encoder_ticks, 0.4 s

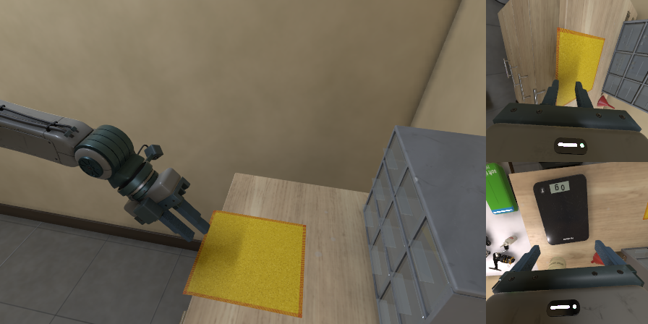R joints 47 -22 49 -15 -99 14, 712 10 189, 0 0 -100, 0 100 0, 110. L joints -13 26 100 20 -43 -83, 506 402 44, 69 0 -73, 73 0 69, 32. Torso joints 945. Camera 652 32 500, -13 79 -60, 98 19 4
2588,1796,2611,1878,923,2211,110,1895,2343,3190,2281,1564,1102,32,945

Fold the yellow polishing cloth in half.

2589,1796,2609,1878,925,2212,110,1875,2305,3097,2284,1776,1048,32,945
